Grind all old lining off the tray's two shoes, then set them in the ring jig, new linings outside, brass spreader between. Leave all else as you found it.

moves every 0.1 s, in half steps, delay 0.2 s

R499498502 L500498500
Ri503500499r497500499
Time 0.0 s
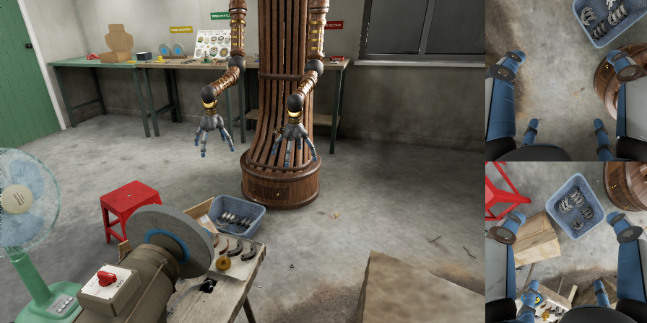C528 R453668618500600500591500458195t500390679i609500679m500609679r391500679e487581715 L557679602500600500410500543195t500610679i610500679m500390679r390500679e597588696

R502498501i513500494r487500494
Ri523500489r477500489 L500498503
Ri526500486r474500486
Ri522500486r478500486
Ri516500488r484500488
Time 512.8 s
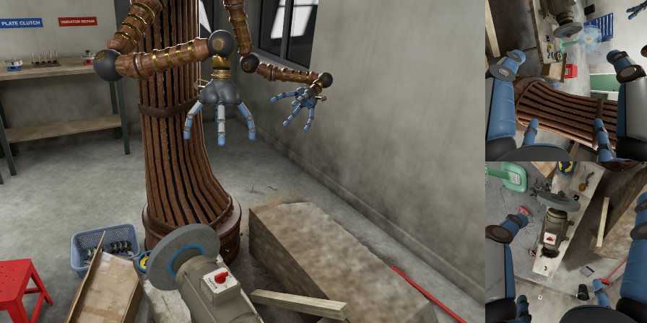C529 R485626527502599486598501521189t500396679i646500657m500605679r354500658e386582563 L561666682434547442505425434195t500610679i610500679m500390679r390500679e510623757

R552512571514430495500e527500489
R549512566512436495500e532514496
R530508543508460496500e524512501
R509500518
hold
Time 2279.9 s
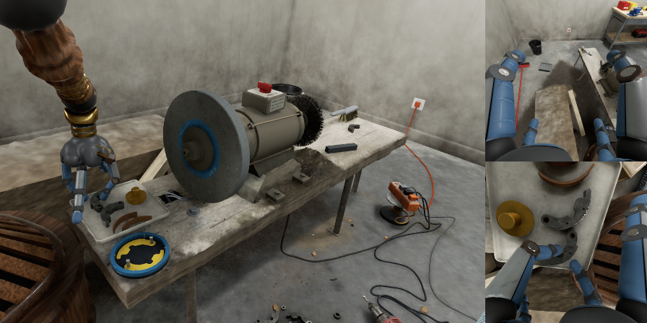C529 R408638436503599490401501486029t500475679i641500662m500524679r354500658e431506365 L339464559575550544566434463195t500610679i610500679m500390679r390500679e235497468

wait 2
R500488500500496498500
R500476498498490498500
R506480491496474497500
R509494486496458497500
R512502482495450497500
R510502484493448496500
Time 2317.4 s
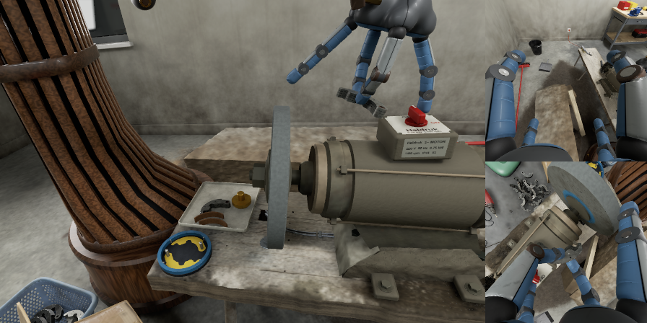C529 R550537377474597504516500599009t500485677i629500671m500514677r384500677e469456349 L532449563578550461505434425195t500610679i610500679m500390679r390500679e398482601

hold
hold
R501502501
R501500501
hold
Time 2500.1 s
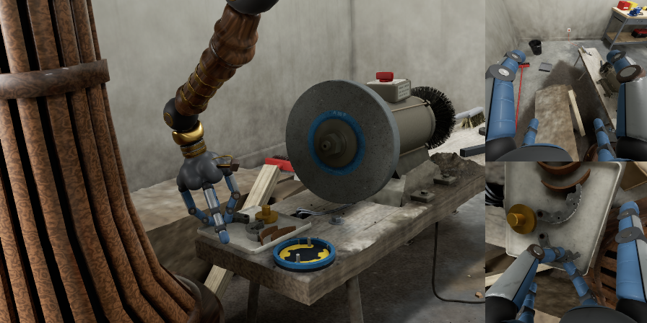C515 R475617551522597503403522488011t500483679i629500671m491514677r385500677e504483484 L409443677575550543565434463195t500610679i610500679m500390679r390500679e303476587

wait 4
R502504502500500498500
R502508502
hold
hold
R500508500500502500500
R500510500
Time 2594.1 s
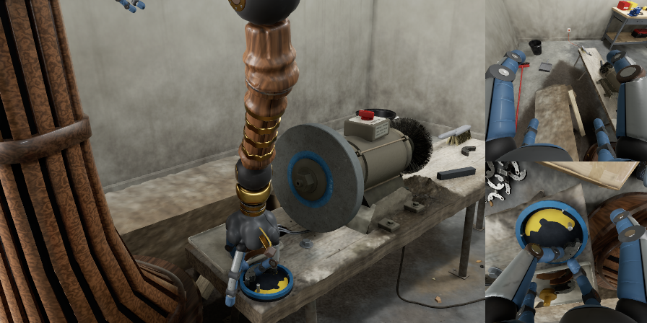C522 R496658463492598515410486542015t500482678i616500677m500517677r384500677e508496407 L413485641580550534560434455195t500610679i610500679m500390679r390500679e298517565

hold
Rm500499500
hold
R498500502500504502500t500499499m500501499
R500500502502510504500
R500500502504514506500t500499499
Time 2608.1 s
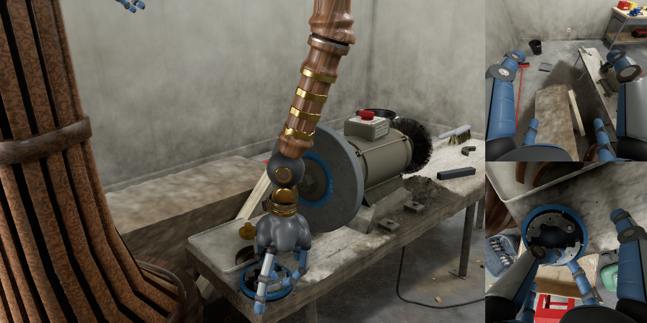C522 R513658450494600498588504452009t500486678i616500677m500514678r385500677e539486452 L413485641580550534560434455195t500610679i610500679m500390679r390500679e298517564

Rt500501500m500499500
R502500500t500499500m500501500
Rt500499499m500502500
R502500500t500498499m500503500
R502500500i502500499m500504500r498500499
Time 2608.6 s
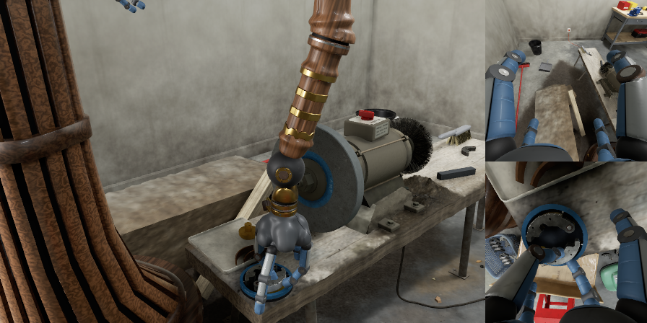C522 R513658450494600498588504452011t500483679i616500677m500514677r385500677e539486452 L413485641580550534560434455195t500610679i610500679m500390679r390500679e298517564

Rm500504501
Rm500504502
Rm500504502
Rm500505502
hold
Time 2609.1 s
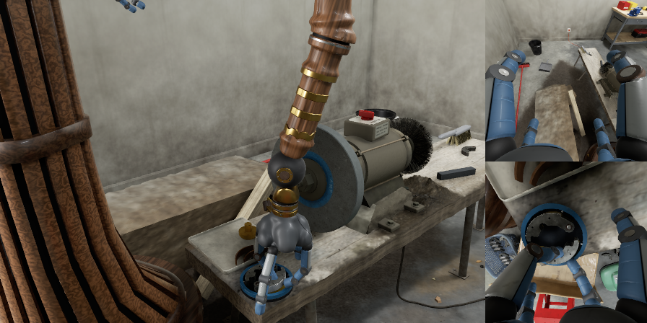C522 R513658450494600498588504452014t500481678i617500676m500516677r383500676e539485451 L413485641580550534560434455195t500610679i610500679m500390679r390500679e298517564

Rm500505502
hold
Rm500505503
hold
Rm500506503
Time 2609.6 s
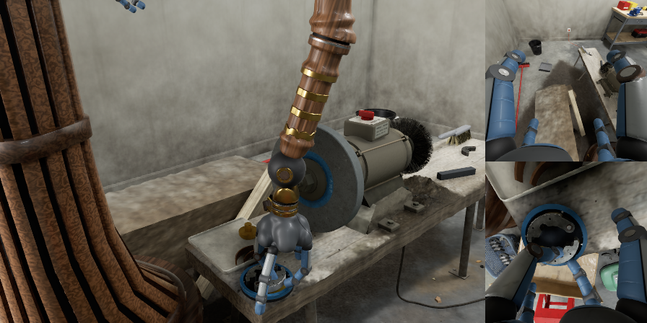C522 R513658450494600498588504452015t500482678i617500676m500517677r383500676e539485451 L413485641580550534560434455195t500610679i610500679m500390679r390500679e298517564

hold
hold
Rm501506503
hold
hold
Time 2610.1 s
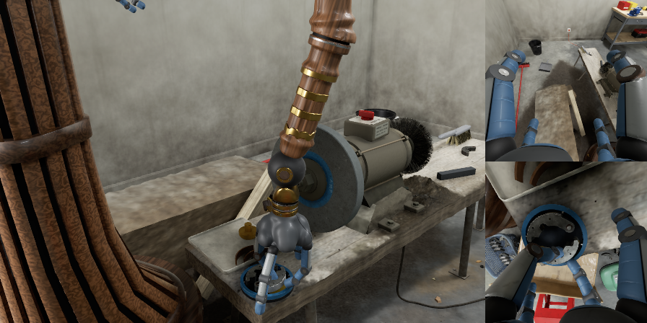C522 R513658450494600498588504452016t500482678i617500676m500517677r383500676e539485451 L413485641580550534560434455195t500610679i610500679m500390679r390500679e298517564

hold
R500502502m501507504
hold
hold
hold
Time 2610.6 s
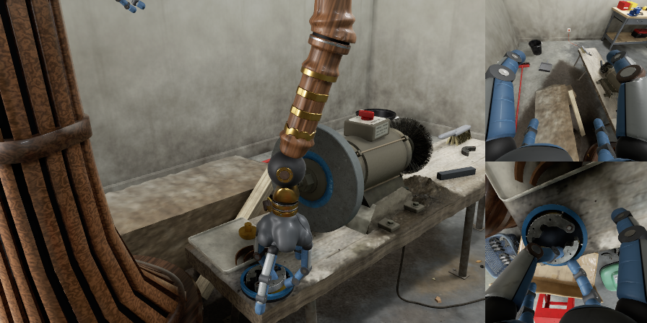C522 R513657450494600498588504452016t500482678i617500676m500517677r383500676e539485452 L413485641580550534560434455195t500610679i610500679m500390679r390500679e298517564

hold
hold
hold
hold
Rm501507503
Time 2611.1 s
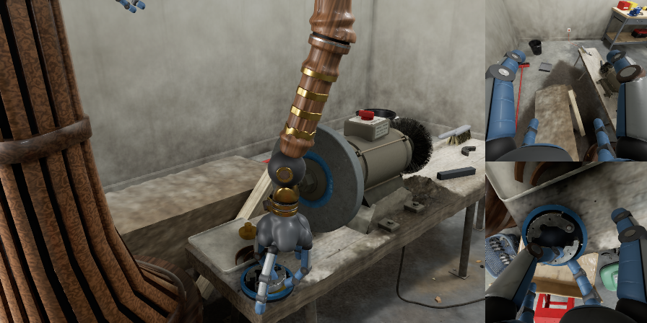C522 R514657450494600498588504452016t500482678i617500676m500517678r383500676e539485452 L413485641580550534560434455195t500610679i610500679m500390679r390500679e298517564

hold
hold
Rt500501499m501508503
hold
hold
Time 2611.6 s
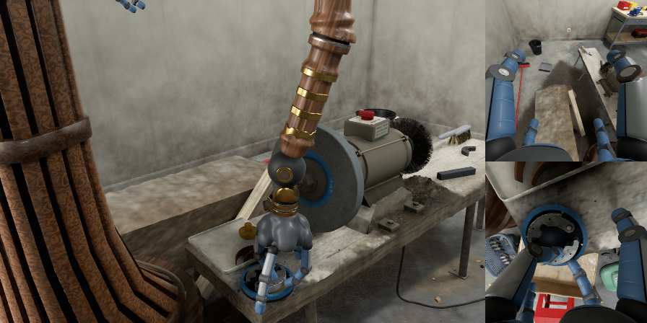C522 R514657450494600498588504452016t500482678i617500676m500518678r383500676e539485452 L413485641580550534560434455195t500610679i610500679m500390679r390500679e298517564

Rm501507504
hold
Rt500500501
hold
hold
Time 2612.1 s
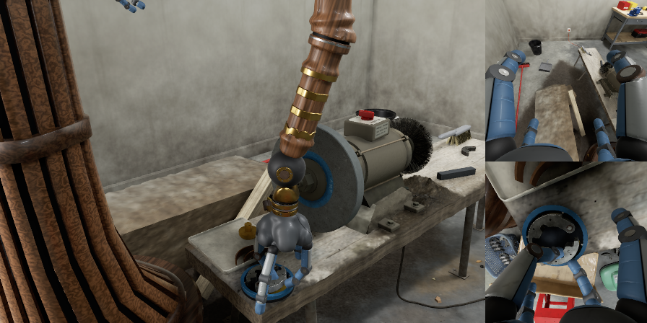C522 R514657450494600498588504452016t500482678i617500676m500518678r383500676e539485452 L413485641580550534560434455195t500610679i610500679m500390679r390500679e298517564

Rt500499500
hold
hold
hold
hold
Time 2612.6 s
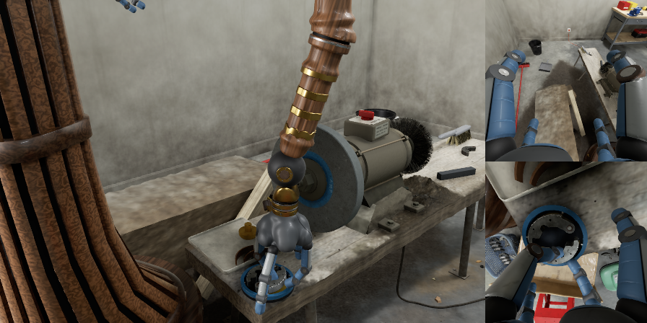C522 R514657450494600498588504452017t500481678i617500676m500518678r383500676e539485452 L413485641580550534560434455195t500610679i610500679m500390679r390500679e298517564

hold
R500504502498500496500e493506485
R498504504495498492500e491510485
R498504504493498489500
R498504502493500487500m501506503
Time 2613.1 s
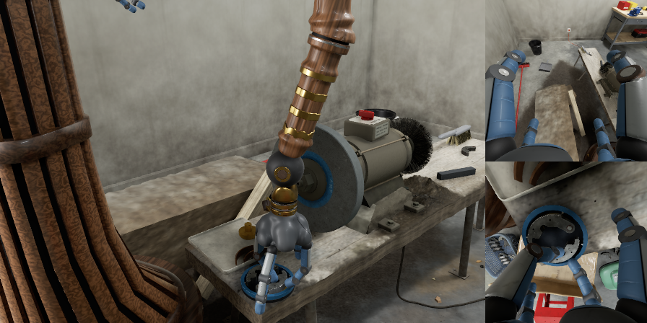C522 R513657450497600496588501453018t500481678i617500676m500519678r383500676e539486451 L413485641580550534560434455195t500610679i610500679m500390679r390500679e298517564

R498504502495500488500m501505502e488512493
R498504502495500488500m500505502e489512489
R498504500495500488500
R498504502495500488500e488514493
R498504502495500488500m499504502
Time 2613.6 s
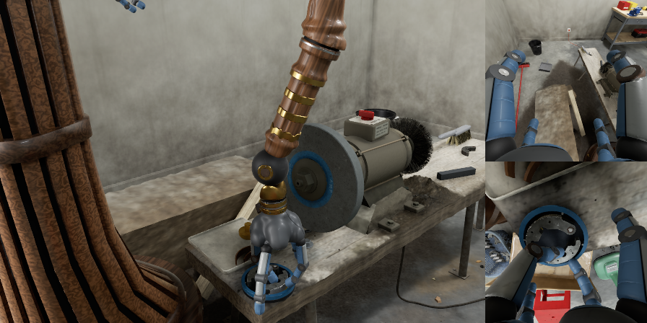C522 R513658450508599491588489453018t500481678i617500676m501519679r383500676e537488452 L413485641580550534560434455195t500610679i610500679m500390679r390500679e298517565

R496504502495500490500m499503501e486516495
R498502502496500494500
hold
R500502500498498498500m499501501
hold
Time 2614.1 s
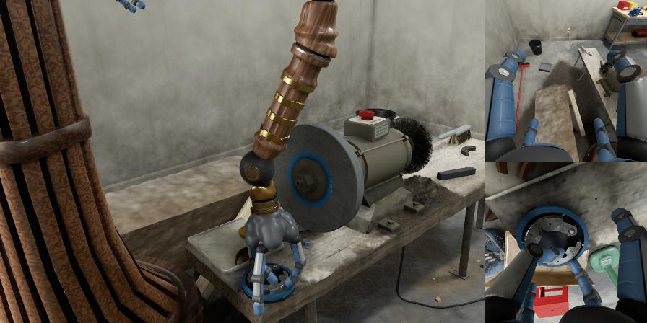C522 R513658450515598487587481454019t500481678i617500676m501520679r383500676e535491452 L413485641580550534560434455195t500610679i610500679m500390679r390500679e298517564

R498502502500500500500m499500500
R500500502t500501501i529500481m499499501r471500481
R500490504500502500500t500501500i528500482m500497499r471500482
R498476506500504502500t500503498i519500487m500492496r480500487
R493458514505512508500t500507496i497500502m500487493r503500503e524460468
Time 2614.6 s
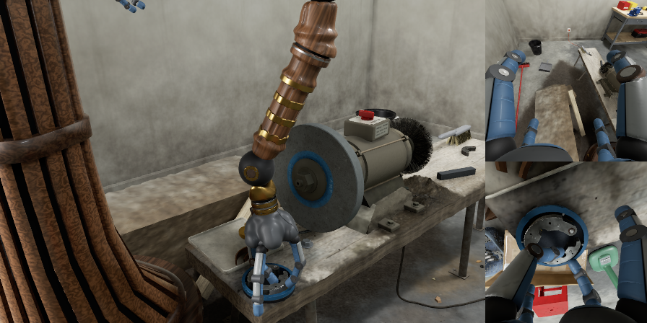C522 R513657450516598487586480454018t500482679i638500664m500520680r363500664e536490452 L413485641580550534560434455195t500610679i610500679m500390679r390500679e298517564

R486448523513520515500t500499501i503500497m500499500r497500497
R475462544513520513500t500500501i503500498m500499500r497500498
R463486568509518509500t500502499i498500501m500498499r502500501
R454500579506516506500t500506497i492500506m500492496r508500506
R454502581506516504500i492500506r508500506e489518509
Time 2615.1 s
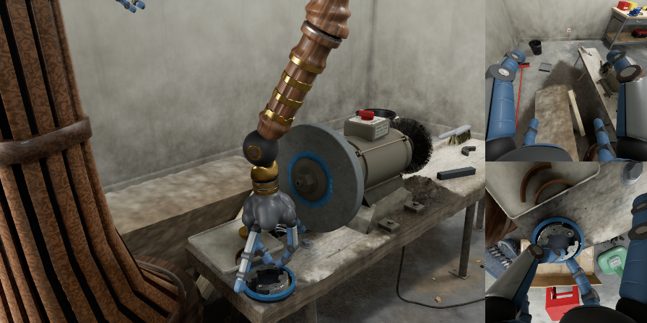C522 R507648459505600494580492440008t500485677i643500660m500513676r357500660e541482448 L413484641580550534560434455195t500610679i610500679m500390679r390500679e298517564

R456502581506516504500i492500506m500496498r508500506e486522505
R456502579506516504500t500494504i510500492m500509505r490500492
R456502579504516504500r489500491
R455506575504514504500e479528507
R466518556504510502500e474534494
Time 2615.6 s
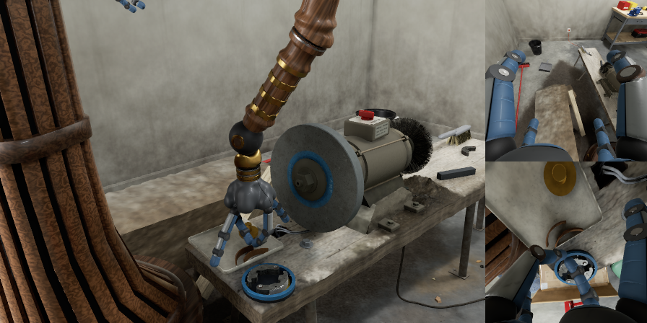C522 R495648481500600498570498428008t500485678i641500661m500513677r358500661e538488454 L413484641580550534560434455195t500610679i610500679m500390679r390500679e298517564

R478530533e472534492
R489524515e482522493
Re493506491
hold
hold
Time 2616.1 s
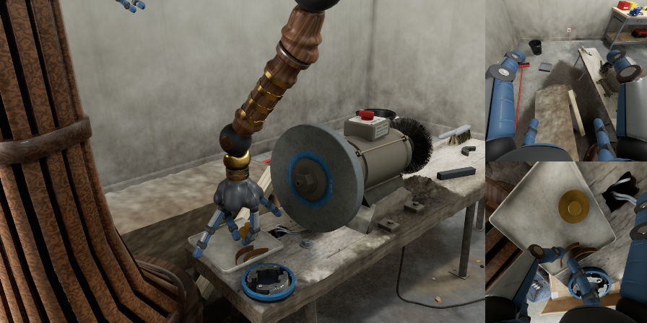C522 R490652489499600499567500425013t500483679i646500658m500516678r354500657e533494455 L413484641580550534560434455195t500610679i610500679m500390679r390500679e298517565

R498516500
R498528500502502498500
R498528500
R500520500
R500518502
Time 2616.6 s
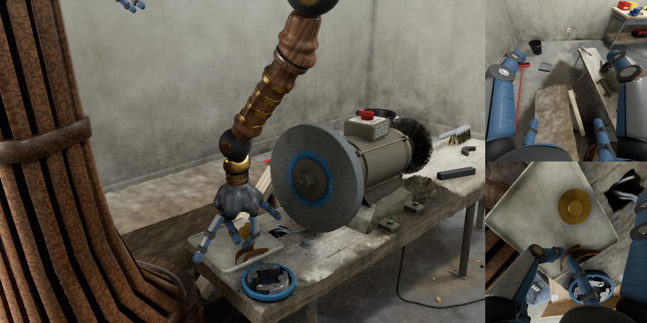C522 R490656489500600500566500425013t500483679i646500658m500516678r354500657e530497455 L413485641580550534560434455195t500610679i610500679m500390679r390500679e298517564

R500518502
hold
R500504502
hold
Rm500502501
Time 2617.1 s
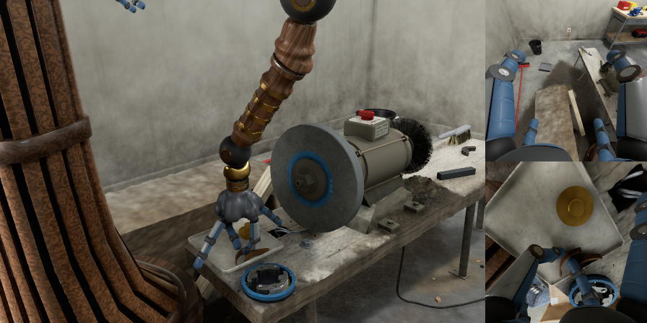C522 R490659489500600500566500425013t500483679i646500658m500516678r354500657e529499456 L413485641580550534560434455195t500610679i610500679m500390679r390500679e298517564

Rt500503500m500499501
R500502500t500505500m500497501
Rt500505500m500496501
R502502500498500500500t500506500m500495500
Rt500505500m500494500
R500502500t500506500m500494500
Rt500502498m500496497
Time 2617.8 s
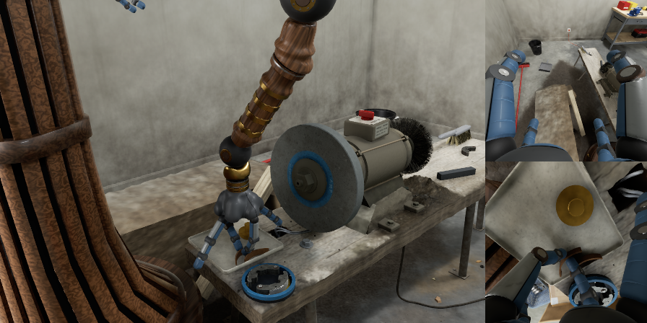C522 R490659489500600500566500425002t500490679i646500658m500512679r354500657e529499456 L413485641580550534560434455195t500610679i610500679m500390679r390500679e298517564

Rt500506495i496500504m500489492r505500504
R500500502t500511492i492500506m500483488r508500506
R500486502t500512493m500482489r508500506
R500470500i492500506m500483489r508500506e515480479
R502450494500502500500i492500506r508500506e526466468
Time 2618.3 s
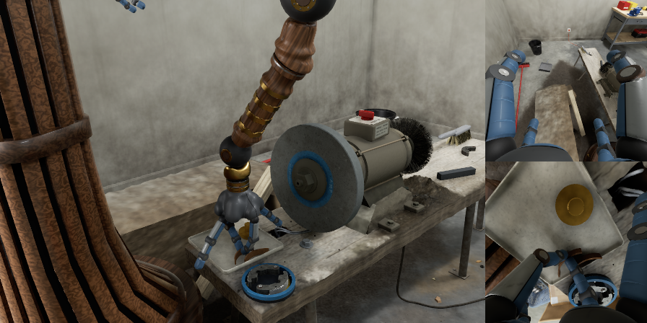C522 R490659489500600500566500425000t500492678i641500662m500509678r360500662e529498456 L413485641580550534560434455195t500610679i610500679m500390679r390500679e298517564

R505438482i492500505r508500505e533454458
R520456449500506500500i492500505r508500505e524456440
R530484416500510500500i492500505r508500505e508464420
R533502406500512502500i492500505r507500504e496474419
R528512418500512502500i491500505r507500504
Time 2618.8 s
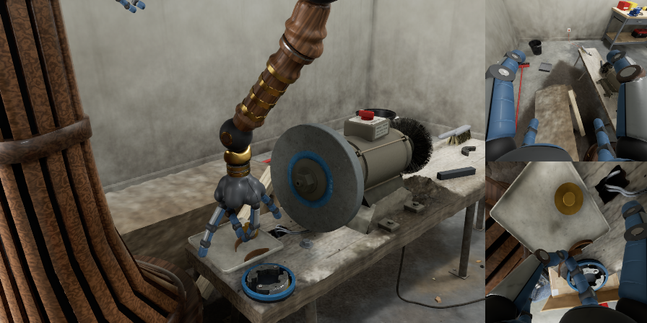C522 R494647478500600500562500422000t500492678i628500670m500509678r372500670e535489443 L413485641580550534560434455195t500610679i610500679m500390679r390500679e298517564

R517526451i491500504r507500504
R503534484498502500500i493500503r506500503
R500524502i495500502r506500503
hold
hold
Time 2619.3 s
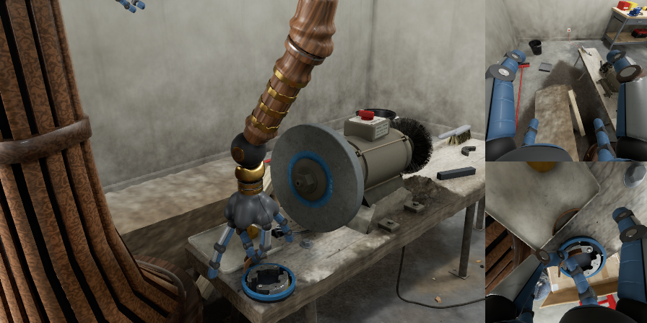C522 R498652466499600500558500419000t500492678i617500676m500509678r381500675e532489436 L413485641580550534560434455195t500610679i610500679m500390679r390500679e298517564

hold
R498502502500496500500
R496506502502492500500
R496508502502490502500
R498508502500490502500
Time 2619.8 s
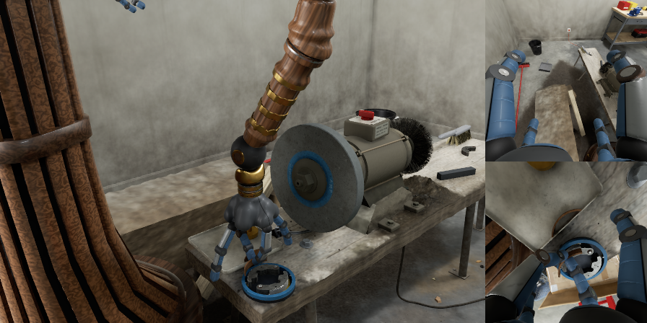C522 R497653466499600500560501420000t500492678i616500677m500509678r383500676e532489436 L413485641580550534560434455195t500610679i610500679m500390679r390500679e298517564

R500508502
R498508502500498500500
R498508502
R500508502
R500506502
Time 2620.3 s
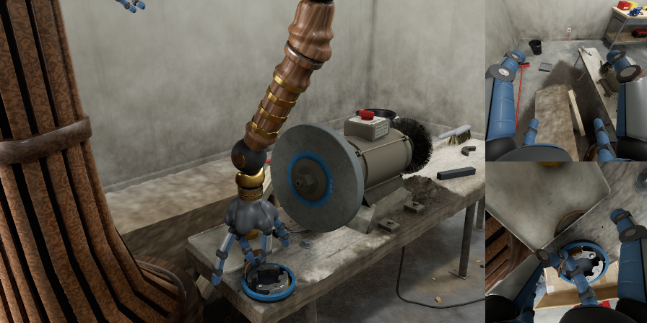C522 R497655466499600501564502423000t500492678i616500677m500509678r383500676e532491439 L413485641580550534560434455195t500610679i610500679m500390679r390500679e298517564

R500504500
hold
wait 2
R502502500
hold
R504502498
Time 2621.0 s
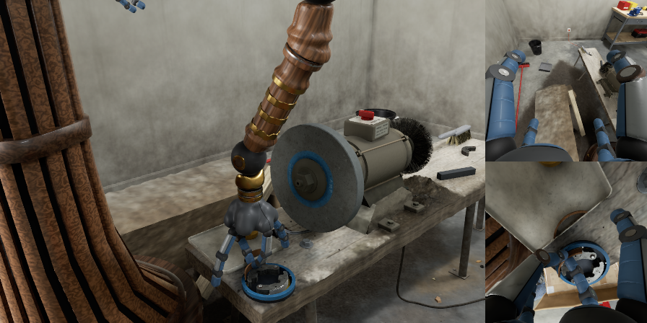C522 R497655466499600501564502423000t500492678i616500677m500509678r383500676e532491439 L413485641580550534560434455195t500610679i610500679m500390679r390500679e298517564

hold
hold
hold
Rt500506497m500492496
Rt500501500m500499500
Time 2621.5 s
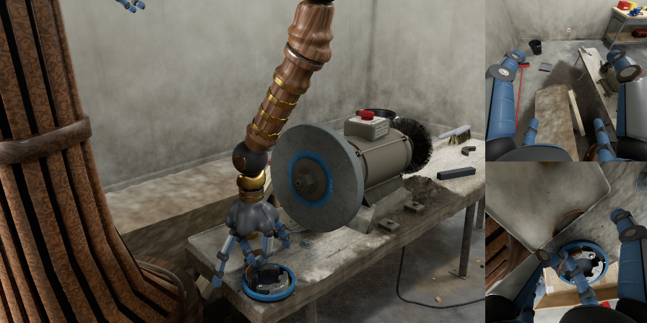C522 R498655466499600501564501423000t500492678i616500677m500509678r383500676e532491439 L413485641580550534560434455195t500610679i610500679m500390679r390500679e298517564

Rt500499500m500501500
Rt500499499m500502499
Rt500498499m500503500
Rt500497499i502500499m500503500r498500499
Rt500495500m500505501
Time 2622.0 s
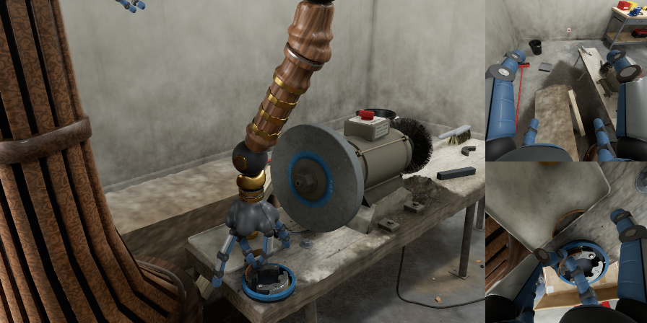C522 R498656466499600501564501423001t500489679i616500677m500511678r383500676e532491439 L413485641580550534560434455195t500610679i610500679m500390679r390500679e298517564

Rm500506501
Rt500498500
Rm500504501
Rm500503501
hold
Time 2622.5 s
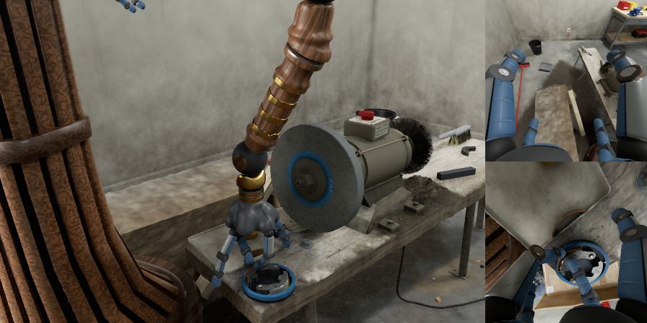C522 R498656466499600501564501423010t500485678i617500676m500515678r382500675e532491439 L413485641580550534560434455195t500610679i610500679m500390679r390500679e298517564

hold
R500500502
hold
Ri502500499m500500501r498500499
Ri510500495m500498500r491500495
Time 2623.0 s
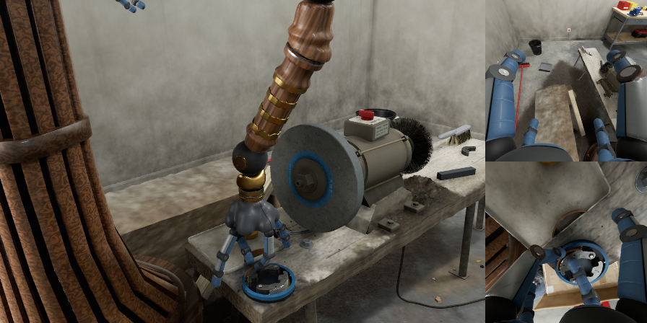C522 R498655466499600501564501423012t500485678i617500676m500517678r382500675e532491439 L413485641580550534560434455195t500610679i610500679m500390679r390500679e298517564

hold
hold
R502490504
R506482506e509486491
R519488517i509500495r492500496e512486503
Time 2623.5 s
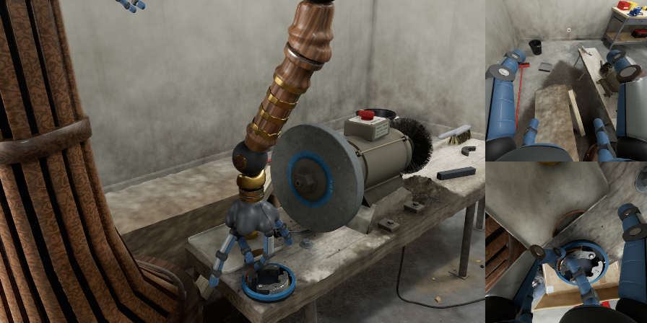C522 R498654466499600501564501423010t500485678i627500671m500515679r374500671e533490439 L413485641580550534560434455195t500610679i610500679m500390679r390500679e298517564

R528498528i514500491r490500494e515490521
R536502531i515500490m500501500r489500492e516492531
R534506530t500499500i510500492r488500491e512496531
R521512519i506500495r491500493
R507518509t500499501i504500497
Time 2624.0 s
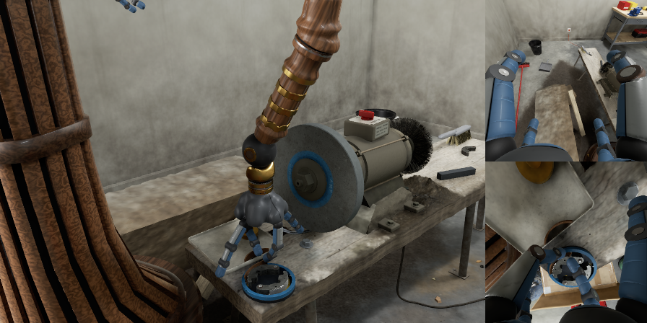C522 R505653472499600501564501423011t500485678i642500661m500516678r361500663e537487445 L414485641580550534560434455195t500610679i610500679m500390679r390500679e298517565

R500518504r497500498
R498516502i501500499
R496510502i504500496
R494504502i503500497
R496502502
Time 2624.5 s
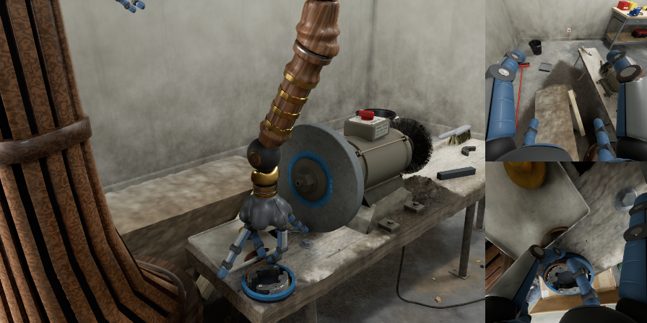C522 R506657473499600501564502423012t500484679i644500660m500516678r354500657e535490448 L413484641580550534560434455195t500610679i610500679m500390679r390500679e298517565

R496502502
R496502502
R496500502
R496500502
R496502502
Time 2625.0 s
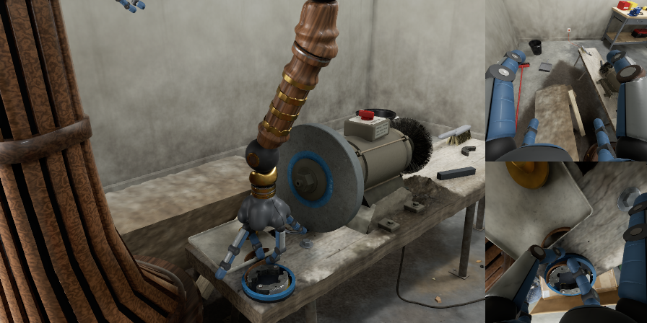C522 R505657473499600501564501423012t500484679i644500660m500516678r354500658e535490447 L413485641580550534560434455195t500610679i610500679m500390679r390500679e298517565

hold
hold
hold
R504496502
R506490502
